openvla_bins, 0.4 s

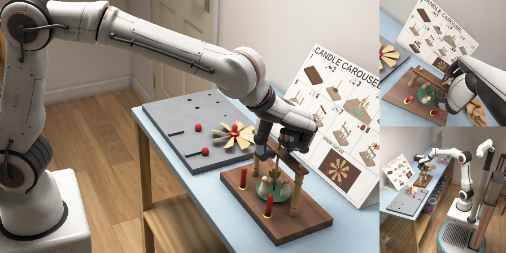R 215 73 1106, 2 85 53, 92 -23 33, 11, tips 25 43 155, 25 88 157, 9 64 89, -15 61 79, -32 60 72. Base. Camera 1609, 0 -85 -53

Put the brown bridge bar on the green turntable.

128 128 128 128 128 128 39 127 123 128 127 134 128 128 127 134 128 128 132 127 127 129 128 128 128
